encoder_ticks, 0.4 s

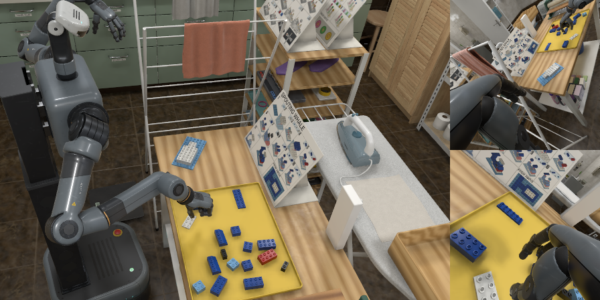R joints -40 45 4 138 21 -57 34, 370 -380 874, 1 1 -100, 99 -16 0, 25, tips 17 18 124, 26 75 125, 6 44 75, -13 40 66. L joints -29 63 78 132 125 -106 -20, 279 410 1204, 0 0 -100, -66 75 0, 96, tips 17 13 122, 29 -106 123, 6 -107 125, -18 -107 121. Torso joints 687. Base. Camera -72 -1281 2129, 37 63 -68, 89 -44 7
1590,2562,2097,3620,2290,1397,2431,25,17,18,124,26,75,125,6,44,75,-13,40,66,1722,2762,2933,3545,3466,842,1819,96,17,13,122,29,-106,123,6,-107,125,-18,-107,121,687,0,0,2048

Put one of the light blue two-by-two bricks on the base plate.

1568,2450,2169,3593,2181,1299,2588,25,17,17,124,26,75,125,6,44,74,-13,40,66,1722,2762,2933,3545,3466,842,1819,96,17,13,122,29,-106,123,6,-107,125,-18,-107,121,687,0,0,2048
